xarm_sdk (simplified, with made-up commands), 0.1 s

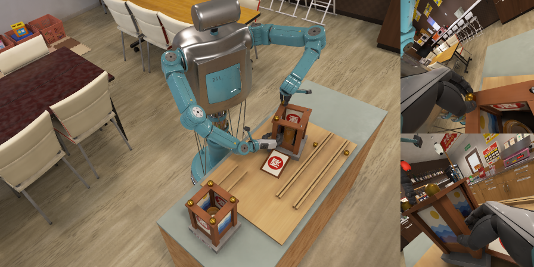R 433 120 932, -56 75 -34, 80 60 -1, 18, tips 16 29 124, 21 62 125, 4 63 125. L 357 221 1055, 0 0 -100, 92 -39 0, 17, tips 15 -32 123, 23 -63 125, 7 -65 125. Base. Camera 1279 -565 2101, -65 22 -73, 42 90 -10
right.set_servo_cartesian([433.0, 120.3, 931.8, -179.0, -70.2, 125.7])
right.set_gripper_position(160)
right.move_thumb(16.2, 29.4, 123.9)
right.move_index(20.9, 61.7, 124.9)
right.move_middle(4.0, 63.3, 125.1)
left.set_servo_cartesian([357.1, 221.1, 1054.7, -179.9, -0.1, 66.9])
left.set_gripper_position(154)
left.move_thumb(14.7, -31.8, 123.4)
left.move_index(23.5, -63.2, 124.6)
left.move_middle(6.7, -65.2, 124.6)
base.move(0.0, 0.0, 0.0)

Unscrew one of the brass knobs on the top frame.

right.set_servo_cartesian([432.8, 120.7, 932.4, -178.7, -70.2, 125.4])
right.set_gripper_position(29)
right.move_thumb(20.2, 49.5, 117.0)
right.move_index(20.0, 48.1, 120.2)
right.move_middle(4.3, 55.4, 121.7)
left.set_servo_cartesian([356.6, 222.4, 1055.4, -179.9, -0.2, 95.0])
left.set_gripper_position(23)
left.move_thumb(16.4, -41.0, 120.9)
left.move_index(23.3, -59.4, 123.7)
left.move_middle(6.1, -59.5, 123.1)
base.move(0.1, -0.1, 0.0)
